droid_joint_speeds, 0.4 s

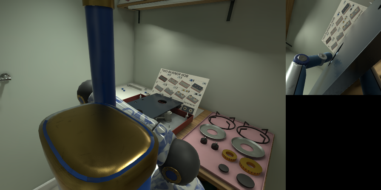R joints -105 64 -16 107 -84 91 -12, 289 423 96, 97 4 25, 25 2 -97, 11, tips 0 -11 142, 11 9 146, -11 10 146. Torso joints 478. Base. Camera -223 -130 527, 67 64 -38, 71 -71 4

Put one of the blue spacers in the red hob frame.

[0.03, -0.10, 0.05, 0.05, -0.01, -0.10, -0.05, 0.71, 0.000, -0.014, 0.004, 0.013, 0.005, 0.000, -0.013, 0.006, 0.002, 0.000, 0.000, 0.000, 0.000]
